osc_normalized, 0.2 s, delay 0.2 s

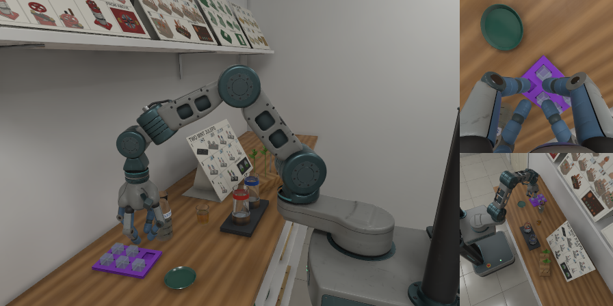R 616 124 116, 4 1 -100, 100 8 4, 31, tips 0 -25 157, 25 0 158, 0 25 157, -25 0 157. Base. Camera 148 696 564, 32 -90 -31, -94 -33 -2

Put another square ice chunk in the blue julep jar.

[-0.001, 0.000, -0.004, 0.006, -0.015, 0.000, 0.61, 0.000, 0.000, 0.000, 0.000, 0.000, 0.000, 0.000, 0.000, 0.000, 0.000, 0.000, 0.000, 0.000, 0.000, 0.000]
